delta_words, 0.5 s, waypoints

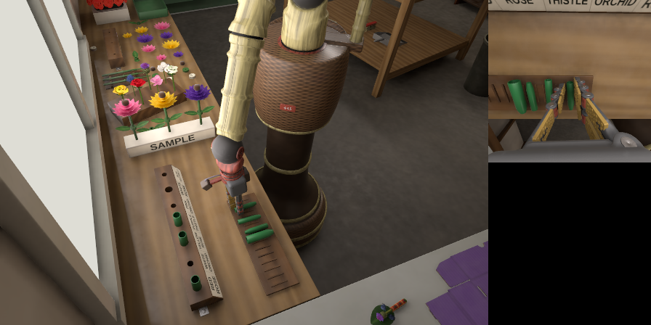R -18 894 638, 9 100 4, -40 0 92, 19. Base. Camera 1772, 0 73 68, 100 0 0

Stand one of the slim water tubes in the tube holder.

R right 0 tipaway 0 close 9 B500500500
